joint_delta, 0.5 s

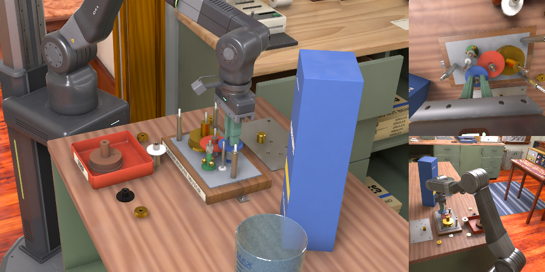R joints -3 45 61 0 74 -61, 666 -37 96, 0 0 -100, -89 45 0, 15. Torso joints 522. Base. Camera 1363 -1047 850, -52 68 -52, 78 63 3

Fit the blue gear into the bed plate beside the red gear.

R500504505500490500510
